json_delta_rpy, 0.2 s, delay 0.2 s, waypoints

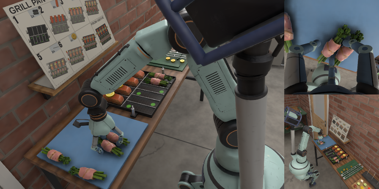R 403 131 45, 0 0 -100, -16 -99 0, 66, tips 0 -41 147, 36 21 147, -35 21 147. Base. Camera 24 550 692, 34 -71 -62, -93 -36 -10

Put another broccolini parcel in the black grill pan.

{"arm": {"position": {"x": -5.3, "y": -6.8, "z": -8.5}, "rotation": {"roll": 0.0, "pitch": 0.1, "yaw": -5.7}, "thumb": {"thumb_x": 0.0, "thumb_y": 0.7, "thumb_z": 0.1}, "index": {"index_x": -0.6, "index_y": -0.9, "index_z": -0.5}, "middle": {"middle_x": -0.2, "middle_y": -0.2, "middle_z": 0.1}}, "base": {"forward": 0.2, "left": 0.2, "turn_left": 0.0}}
